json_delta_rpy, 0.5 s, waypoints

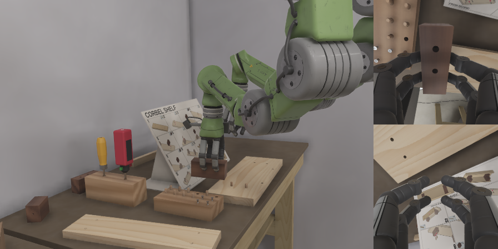R 573 -286 162, 14 -2 -99, 18 98 0, 16, tips 18 -16 147, 18 16 147, -18 16 147, -18 -16 147. L 474 -19 112, 6 -2 -100, 43 -90 4, 30, tips 18 22 143, 18 -24 144, -18 -24 144, -18 22 144. Base. Camera -170 782 420, 67 -72 -17, -74 -68 -4

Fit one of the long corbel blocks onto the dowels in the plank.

{"right": {"position": {"x": -0.7, "y": -0.7, "z": 0.5}, "thumb": {"thumb_x": 0.0, "thumb_y": -0.1, "thumb_z": 0.0}, "index": {"index_x": 0.0, "index_y": -0.1, "index_z": 0.0}, "middle": {"middle_x": 0.0, "middle_y": 0.1, "middle_z": -0.2}, "ring": {"ring_x": 0.0, "ring_y": -0.1, "ring_z": -0.1}}, "left": {"position": {"x": -37.3, "y": -86.2, "z": -14.9}, "rotation": {"roll": 0.8, "pitch": 3.7, "yaw": -7.7}, "grip": 0.12, "thumb": {"thumb_x": 0.4, "thumb_y": -48.3, "thumb_z": -34.9}, "index": {"index_x": 0.0, "index_y": 63.3, "index_z": -61.3}, "middle": {"middle_x": 0.0, "middle_y": 63.1, "middle_z": -59.0}, "ring": {"ring_x": 0.0, "ring_y": -61.8, "ring_z": -60.1}}, "base": {"forward": 0.1, "left": -0.1, "turn_left": 0.0}}
